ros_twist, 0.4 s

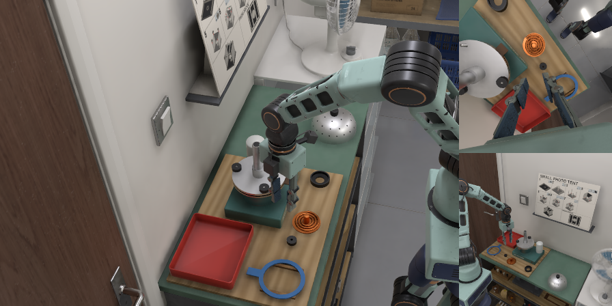R 441 -1 1014, 0 1 -100, -85 52 0, 36. Base. Camera 257 1007 2188, 21 -68 -70, -97 -22 -8

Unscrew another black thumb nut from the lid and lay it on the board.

twist: {linear: {x: 0.093, y: -0.081, z: 0.058}, angular: {x: 0.00, y: 0.01, z: -2.09}}
gripper: {position: 0.036}
cmd_vel: {linear: {x: 0.000, y: 0.000}, angular: {z: 0.000}}
